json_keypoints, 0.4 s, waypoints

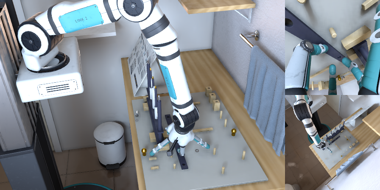R 496 -107 778, 5 44 -90, 9 89 44, 47, tips 0 -30 145, 113 -37 129, 19 27 147, -19 27 147, -112 -36 130. Camera 198 -990 1635, 15 82 -55, 97 -22 -6
{"arm": {"points": [490.3, -160.4, 885.3, 492.6, -137.4, 762.8, 498.9, -77.3, 792.8], "thumb": [0.0, -29.6, 145.4], "index": [112.5, -36.7, 129.0], "middle": [19.2, 26.6, 146.5], "ring": [-19.0, 26.7, 146.7], "little": [-111.7, -36.4, 130.2]}}

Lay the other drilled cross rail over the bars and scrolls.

{"arm": {"points": [486.9, -197.0, 884.6, 488.8, -177.0, 760.7, 495.7, -111.3, 793.4], "thumb": [0.0, -39.4, 148.3], "index": [112.3, -36.7, 129.0], "middle": [19.8, 26.3, 146.4], "ring": [-19.0, 27.2, 146.2], "little": [-113.3, -36.6, 128.6]}}
